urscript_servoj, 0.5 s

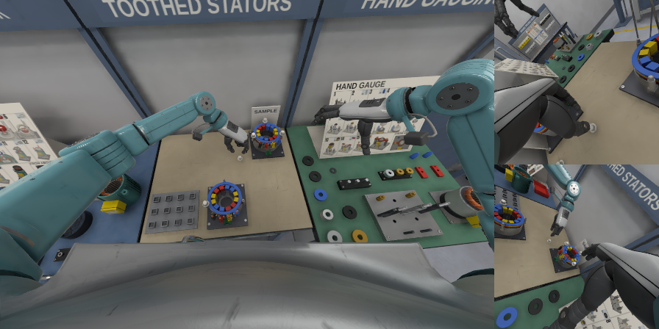R joints 28 53 -11 126 71 -85 -4, 409 -255 255, 0 0 -100, 70 71 0, 96, tips 15 -30 112, 21 123 113, 4 124 114. L joints 62 18 -70 64 93 -65 -64, 488 35 84, -1 0 -100, 14 99 -1, 15, tips 16 -26 124, 16 -68 125, 6 -44 74. Torso joints 390. Base. Camera 110 0 611, 51 0 -86, 0 -100 0
servoj([0.4863, 0.9177, -0.1912, 2.1907, 1.2467, -1.4897, -0.0651]) # right
rq_move(0) # right
set_thumb([0.015, -0.030, 0.112]) # right
set_index([0.021, 0.123, 0.113]) # right
set_middle([0.004, 0.124, 0.114]) # right
servoj([1.0813, 0.3056, -1.2290, 1.1135, 1.6178, -1.1405, -1.1239]) # left
rq_move(214) # left
set_thumb([0.016, -0.026, 0.124]) # left
set_index([0.016, -0.068, 0.125]) # left
set_middle([0.006, -0.044, 0.074]) # left
set_torso([0.390])
set_base([0.000, 0.000, 0.0000])

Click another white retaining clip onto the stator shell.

servoj([0.4848, 0.9176, -0.1899, 2.1900, 1.2479, -1.4883, -0.0663]) # right
servoj([1.0414, 0.2089, -1.2173, 0.9086, 1.6011, -1.0757, -1.2253]) # left
set_thumb([0.016, -0.025, 0.124]) # left
set_index([0.015, -0.068, 0.125]) # left
set_middle([0.006, -0.044, 0.075]) # left
set_base([0.000, 0.000, 0.0001])
